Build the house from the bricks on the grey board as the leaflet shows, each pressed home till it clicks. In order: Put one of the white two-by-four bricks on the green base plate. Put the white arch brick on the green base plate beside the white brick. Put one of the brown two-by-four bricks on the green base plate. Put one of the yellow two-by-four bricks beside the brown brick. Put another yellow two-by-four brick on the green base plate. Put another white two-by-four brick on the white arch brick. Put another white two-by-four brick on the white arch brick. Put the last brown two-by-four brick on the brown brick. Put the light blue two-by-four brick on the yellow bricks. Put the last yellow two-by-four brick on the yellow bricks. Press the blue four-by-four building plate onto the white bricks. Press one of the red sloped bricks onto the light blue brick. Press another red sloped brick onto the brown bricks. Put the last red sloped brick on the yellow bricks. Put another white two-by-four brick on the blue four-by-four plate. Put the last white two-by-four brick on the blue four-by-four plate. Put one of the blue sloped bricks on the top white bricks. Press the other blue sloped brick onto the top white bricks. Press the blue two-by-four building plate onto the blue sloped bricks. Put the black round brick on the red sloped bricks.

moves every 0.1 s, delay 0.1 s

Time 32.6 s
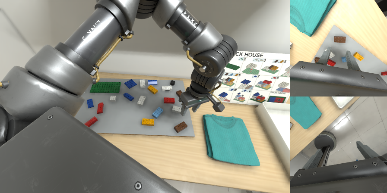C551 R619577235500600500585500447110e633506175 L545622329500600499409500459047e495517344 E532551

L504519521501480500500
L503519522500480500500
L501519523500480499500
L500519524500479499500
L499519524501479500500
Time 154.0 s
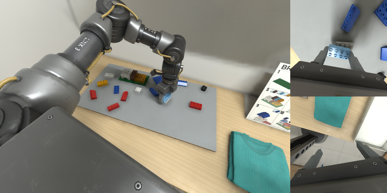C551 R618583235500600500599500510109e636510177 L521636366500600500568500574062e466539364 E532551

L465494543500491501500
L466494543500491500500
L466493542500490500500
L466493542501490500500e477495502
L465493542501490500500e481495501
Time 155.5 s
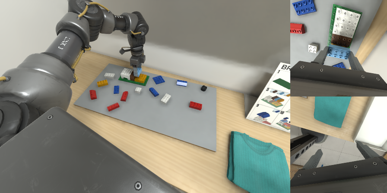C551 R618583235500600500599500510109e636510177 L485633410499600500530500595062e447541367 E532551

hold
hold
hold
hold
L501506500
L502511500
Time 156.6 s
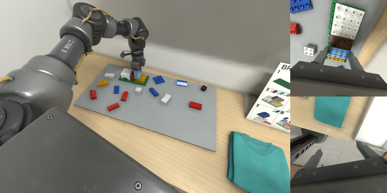C551 R618583235500600500599500510109e636510177 L485638410499600500530500595062e448545367 E532551

L500517500
L500516500
L500514500
L500508500
L500503500
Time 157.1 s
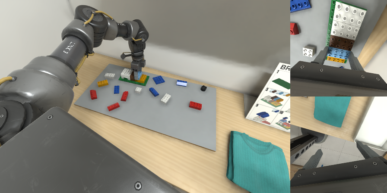C551 R618583236500600500599500510109e636510178 L485640411500600501530500595062e449546368 E532551

L500502500
hold
hold
hold
L500502500500500500512
hold
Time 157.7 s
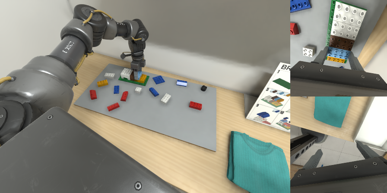C551 R618583235500600500599500510109e636510177 L485640410499600501530500595062e448546367 E532551

hold
hold
hold
hold
L500494499
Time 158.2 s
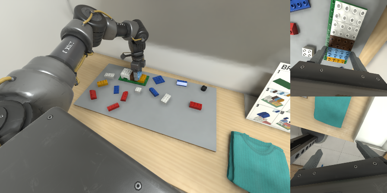C551 R618583235500600500599500510109e636510177 L485640410499600500530500595074e448546367 E532551

L500485500500502500500
L493478499500506500500e490481499
L480476496500512499500e476476498
L465482493499517500505e463480497
L454492490499519500500e454491496
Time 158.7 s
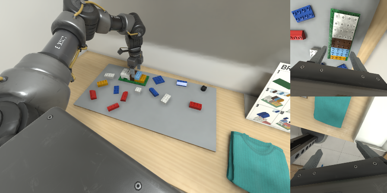C551 R618583235500600500599500510109e635510177 L478631409500600500543500590074e439538366 E532551

L448499490500519500500e448499494
L446503489500519500500
L447503489500519500500
L447504489499519500500e451507487
L447504489499518500500e453508485
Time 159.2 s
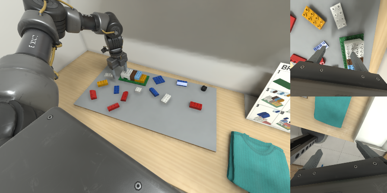C551 R618583235500600500599500510109e636510177 L452632403500600500570500571079e414538362 E532551

L446505489499519500500
L450506490500519500500
L458509491500519500500
L469512493500518500500
L482514496500516500500e488511494
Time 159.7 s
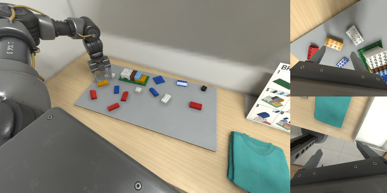C551 R618583235500600500599500510109e636510177 L430636399501600500589500545079e397542354 E532551

L492513499500512500500
L497509500
L500504500500502500500
L500502500
hold
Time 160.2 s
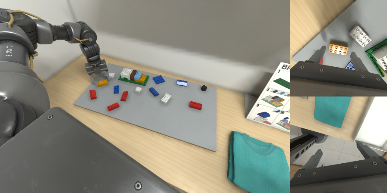C551 R618582235500600500599500510109e636510177 L427639398501600500594500534079e395544354 E532551

L500500500
hold
L500501500
L500507499500499500500
L500513498500498500500
L500515499e500512501
L500513500
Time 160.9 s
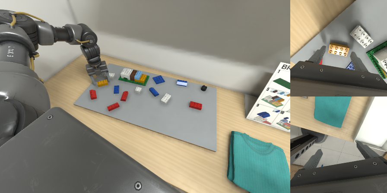C551 R618582235500600500599500510109e636510177 L427643398500600499593500536079e396546354 E532551

hold
L500503500
hold
L500500499500500500460
L500500500500500500460
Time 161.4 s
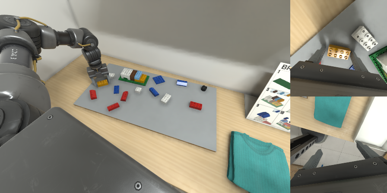C551 R618583235500600500599500510109e636510177 L427646398500600499593500536079e396548354 E532551

L500500500500500500460
L500500500500500500460
L501500500500500500490
L500500500500500500490
L500500500500500500490
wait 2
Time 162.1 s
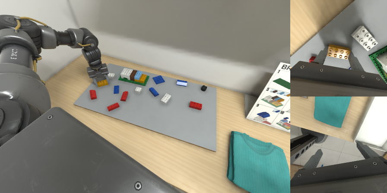C551 R618582235500600500599500510109e636510177 L427646398500600499593500536062e396548354 E532551

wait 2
L500490500
L502479500500499500500
L510469501500494500500
L521467502500488500500
L537474505500484501500
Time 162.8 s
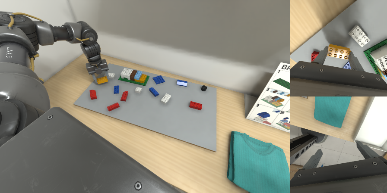C551 R618582235500600500599500510109e636510177 L431635399501600500590499544062e396544354 E532551

L549485507500484501500
L556493508500484501500
L557497508500484500500
L556498508500483500500e547494516
L556498508500483499500e551492514
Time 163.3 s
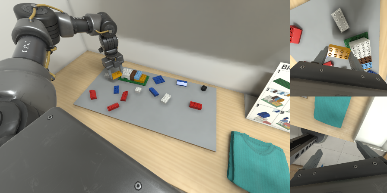C551 R618583235500600500599500510109e636510177 L457631402500600500574500567062e416542363 E532551

L557497508500484500500
L556498507500484500500
L553499507500484500500
L547499507500484500500
L538501505501484500500
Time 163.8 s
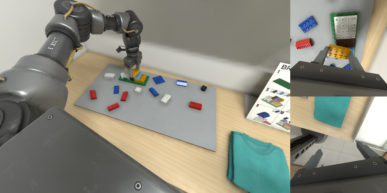C551 R618583235500600500599500510109e636510177 L484631406499600499552501585062e442542367 E532551

L530502504501484500500
L519506503500485500500
L512507502500487500500
L505507501500492500500
L501505500
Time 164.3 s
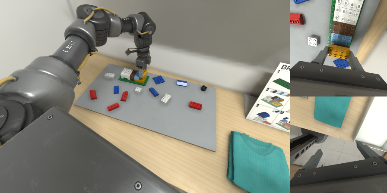C551 R618583235500600500599500510109e636510177 L493633407499600500531501595062e452546367 E532551

hold
hold
hold
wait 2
L499504500500499500500
L498508500
